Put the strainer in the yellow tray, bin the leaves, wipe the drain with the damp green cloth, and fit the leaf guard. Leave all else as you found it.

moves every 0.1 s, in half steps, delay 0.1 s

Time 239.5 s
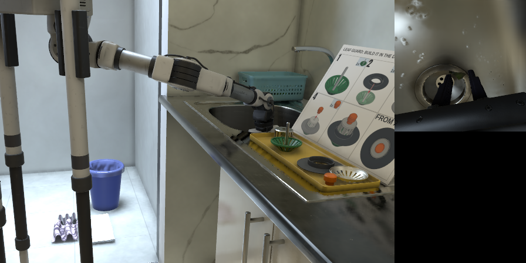C515 R571626612517599502598483509032e492541560

R497504500
hold
R496504498
hold
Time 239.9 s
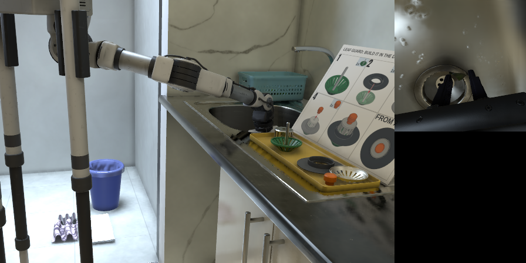C515 R571627612518598502598482509032e492541560

R496504498500500503496
R497502500
hold
hold
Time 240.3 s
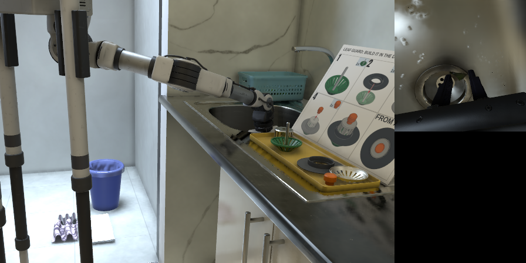C515 R571627612517598502598483509032e492541560

R497504500500498500496
hold
R499504499500500500496
hold
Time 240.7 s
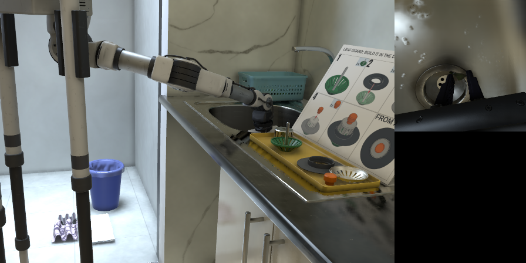C515 R571626612517598502598482510025e492541559

R500504500499500501496
hold
R500506500500500500496
hold
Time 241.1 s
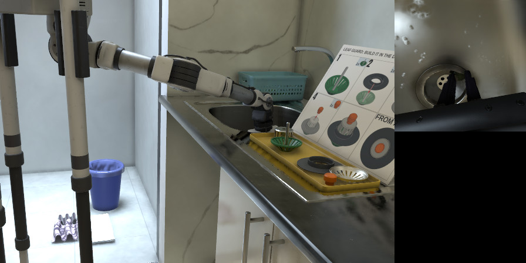C515 R571626612517598502598483510019e492541559

hold
hold
R501504501
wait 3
R504504496
R509504492
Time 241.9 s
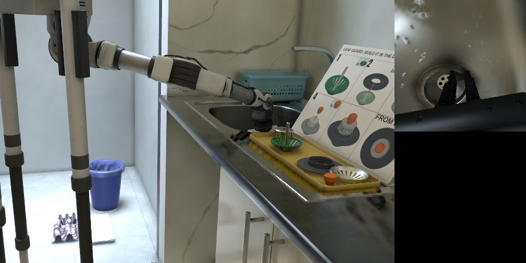C515 R571626612517598502598483510017e492541559

R510504488
R509506489
R508504488
R508504488499500501515
